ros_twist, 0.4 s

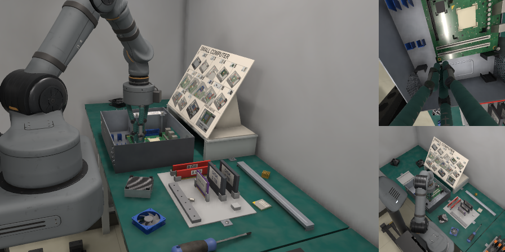R 332 382 61, 0 -1 -100, 87 49 -1, 8. Base. Camera 101 -578 491, 37 86 -35, 93 -38 5

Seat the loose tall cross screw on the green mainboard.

twist: {linear: {x: -0.007, y: 0.013, z: -0.015}, angular: {x: 0.02, y: 0.01, z: 0.00}}
gripper: {position: 0.006}
cmd_vel: {linear: {x: 0.000, y: 0.000}, angular: {z: 0.000}}
